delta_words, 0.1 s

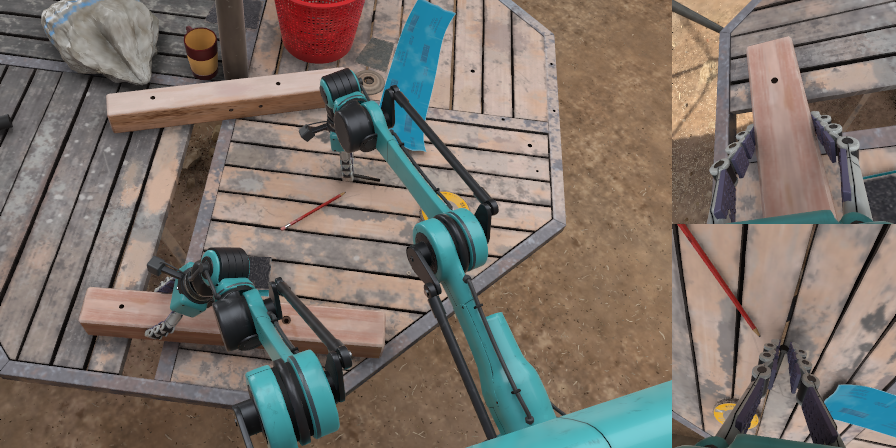R 94 1274 915, 13 99 -4, 9 3 100, 13. L -277 1250 550, -57 82 4, 6 0 100, 75. Camera 1307, 4 85 52, 100 -5 0

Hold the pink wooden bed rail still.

R left 16 up 45 near 44 tipnear 6 ccw 5 tipleft 10 close 13 L down 1 tipaway 0 close 15
